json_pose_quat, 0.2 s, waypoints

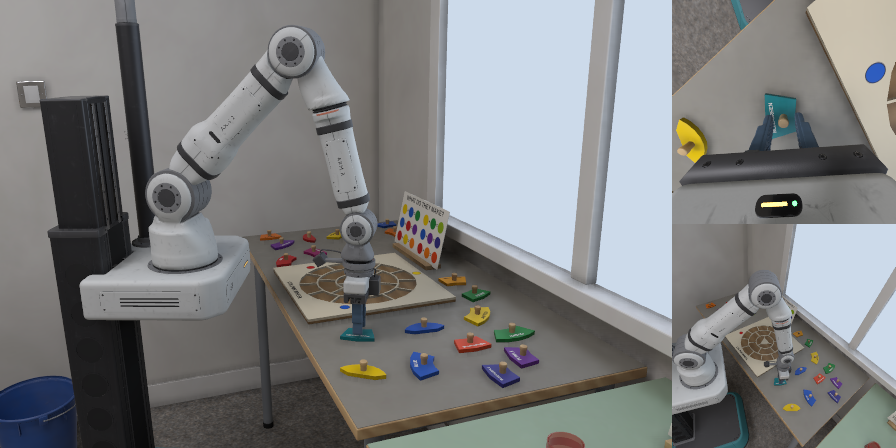R 453 -60 26, -1 0 -100, 15 99 0, 31. Base. Camera 482 -1238 575, -6 96 -26, 100 6 -2
{"arm": {"position": [0.453, -0.060, 0.026], "rotation": [0.004, -0.074, -0.997, 0.000], "gripper": 0.031}, "base": [0.000, 0.000, 0.000]}

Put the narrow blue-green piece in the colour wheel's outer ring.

{"arm": {"position": [0.452, -0.060, 0.022]}}
